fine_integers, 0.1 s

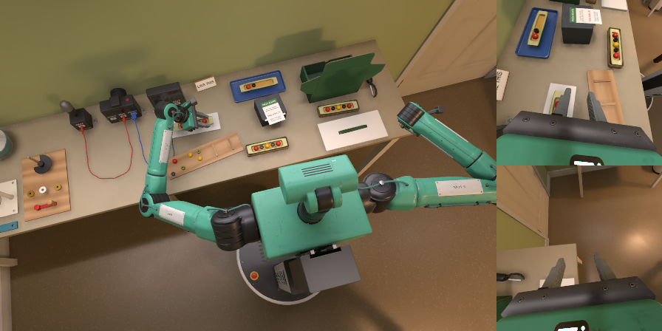R 324 -586 187, 5 -57 -82, -100 -10 0, 57. L 583 258 125, 0 -65 -76, -100 5 -4, 33. Base. Camera -87 204 1461, 31 -5 -95, -23 -97 -2
32421,-58557,18702,19703,-17896,6218,5720,58269,25779,12543,17587,-18738,6875,3255,0,0,0

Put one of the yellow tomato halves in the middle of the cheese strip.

32440,-58560,18714,19698,-17892,6225,5720,55339,30331,11440,17355,-18336,6962,3255,1,0,3
